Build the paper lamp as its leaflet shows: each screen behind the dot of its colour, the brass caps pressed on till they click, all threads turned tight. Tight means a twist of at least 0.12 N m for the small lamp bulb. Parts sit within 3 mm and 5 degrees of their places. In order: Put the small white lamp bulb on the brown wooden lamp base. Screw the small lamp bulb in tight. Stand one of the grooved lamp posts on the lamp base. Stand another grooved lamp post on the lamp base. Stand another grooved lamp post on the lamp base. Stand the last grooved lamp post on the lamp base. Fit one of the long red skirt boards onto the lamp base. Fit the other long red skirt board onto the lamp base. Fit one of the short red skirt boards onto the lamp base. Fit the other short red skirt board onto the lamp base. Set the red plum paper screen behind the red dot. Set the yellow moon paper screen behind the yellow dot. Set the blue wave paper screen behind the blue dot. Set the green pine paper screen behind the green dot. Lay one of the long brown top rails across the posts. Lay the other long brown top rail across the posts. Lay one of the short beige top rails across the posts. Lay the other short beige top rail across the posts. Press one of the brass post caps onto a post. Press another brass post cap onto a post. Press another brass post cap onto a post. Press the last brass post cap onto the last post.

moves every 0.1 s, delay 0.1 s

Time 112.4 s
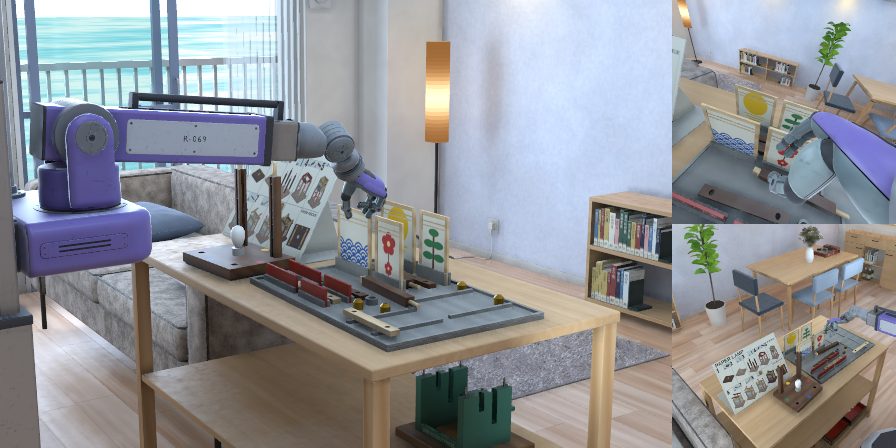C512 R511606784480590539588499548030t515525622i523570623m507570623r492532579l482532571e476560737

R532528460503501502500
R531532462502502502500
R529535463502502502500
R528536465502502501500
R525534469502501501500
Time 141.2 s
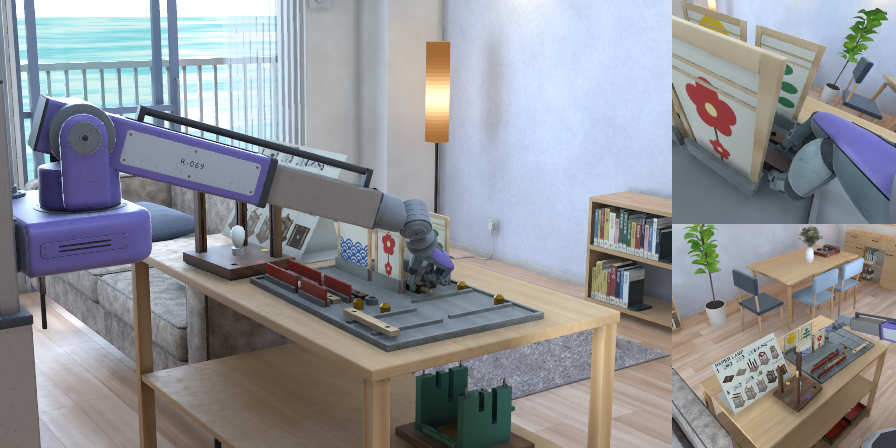C512 R543646786475591532577500563020t515528622i524564623m507562624r491531578l482532570e515594741

Rm500497499
Rt501508498r500499496l501499496
Ri500495499m500496499r500499496l501499496
Rr500499496
Rt500507498r500499496l501500497
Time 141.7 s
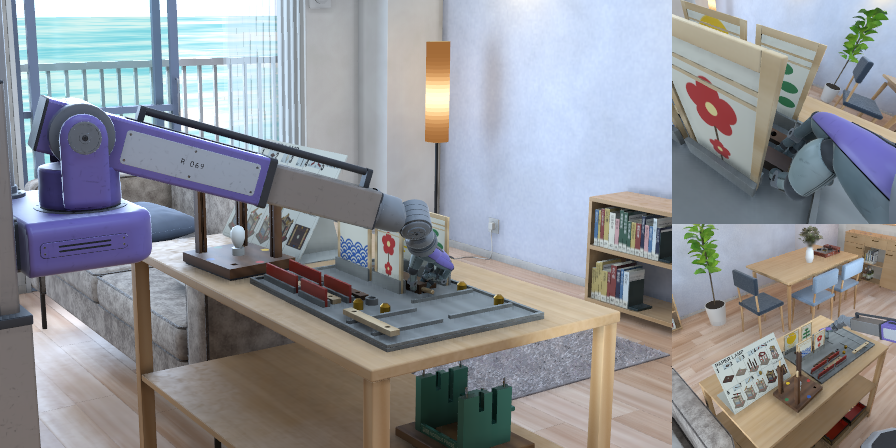C512 R543646786475591532577500563018t515530622i524564623m507562623r492530573l483531564e514594741

R499495499
R499486499r500500497
R500475499m500497499r500500497
R500469500t500506499i499496500r500500498l501500501
R500466499r500500499
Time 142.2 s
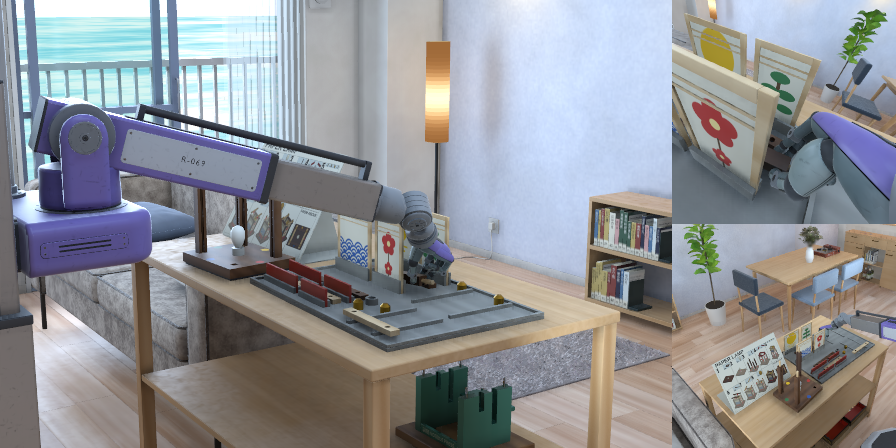C512 R543640786475591531578500563018t515529622i524563623m507562623r492529569l483531561e514590741

R499464499l500500502
R499464499t501507498r500501500
R499463500
R500463500
R500463499
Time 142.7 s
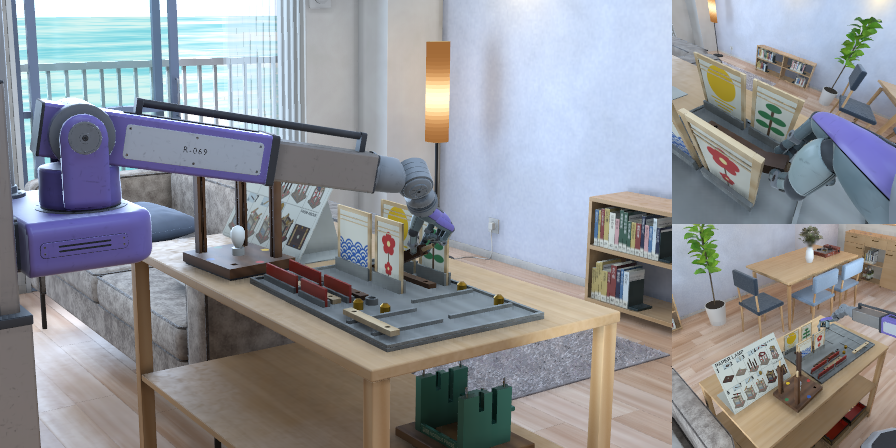C512 R543623786475592531578500563018t515529623i524563623m507562623r492530570l483531562e514576741

R500463499
R499464499
R499464499
R500464499i500498500
R500466499t501508498i500497500m499497499r500499499
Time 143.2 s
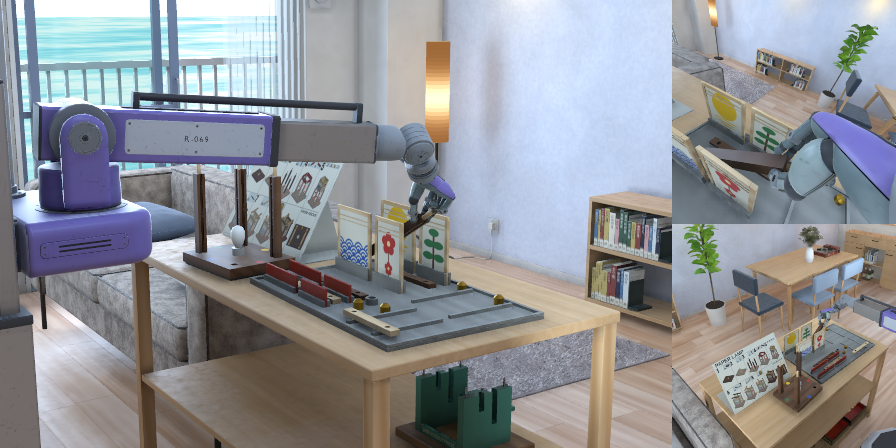C512 R543606786475592531578500563018t515529623i524563623m507562623r492530570l482531562e513561741

R499468499r500499498l501500500
R499475499
R499487499t501508498
hold
Rt499505498i499499500m500495498r499500498l501501500
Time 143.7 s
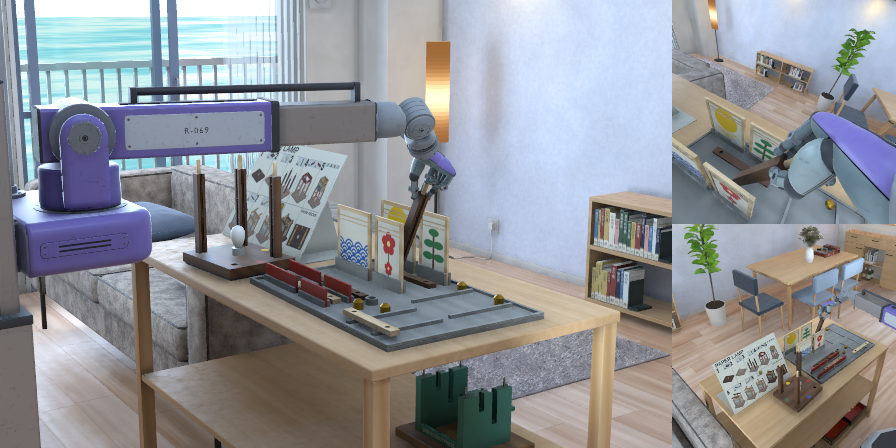C512 R543594786475592531578500563015t516532622i524560622m506563623r492529569l483530562e513550741

hold
hold
hold
hold
hold
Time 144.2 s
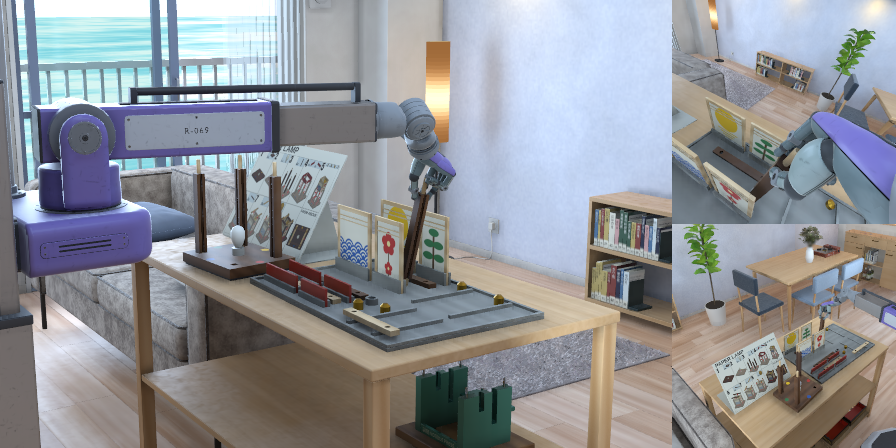C512 R543595786474591531577500563015t516531622i523560622m506563623r492529569l483531561e513550741

hold
R500484500
R500469500
R500457500
R500452499t498504499m500496499
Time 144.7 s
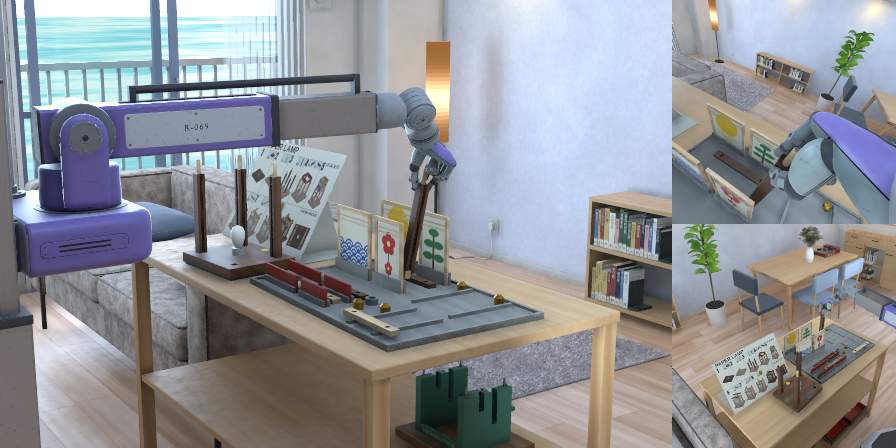C512 R543587787475591531578500563015t516531622i523560622m506563623r492529569l483531561e514545741

R500447499i500501500r500500499l501500502
R500445499m500496498
R500446500t499505499i500499500m500495498
R500448500l501500501
R499453499l501500500
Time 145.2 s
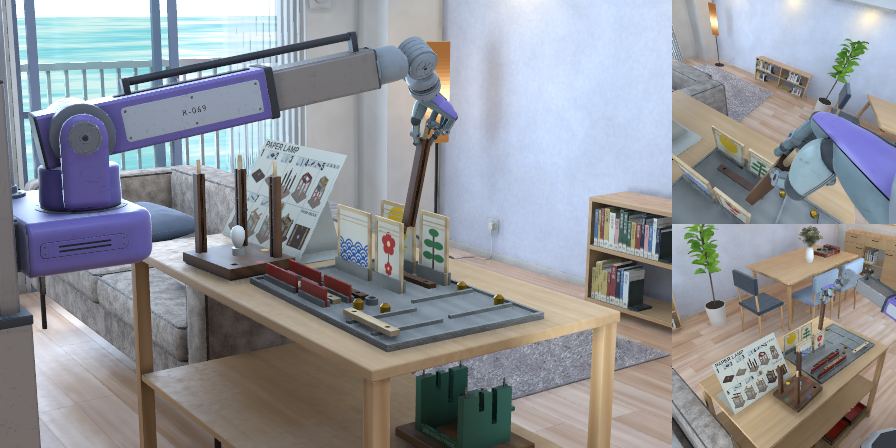C512 R544562787475592531578500563016t514531622i523560622m506563623r492530569l483531562e514524741

R498461498r500500498
R498476498
hold
hold
hold
